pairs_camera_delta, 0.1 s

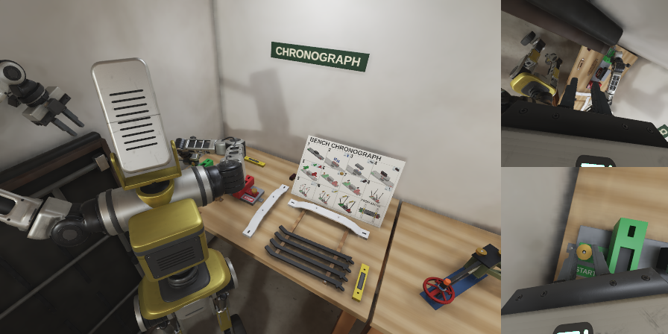R -313 -21 1392, 8 39 92, 99 9 -12, 27. L -553 -123 797, 29 54 79, 32 -84 45, 26. Base. Camera 886, -1 -79 -61

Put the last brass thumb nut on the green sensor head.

R: position x=+0 y=+3 z=+2 grip=-8 | base forward=+0 left=+0 turn_left=+0.0
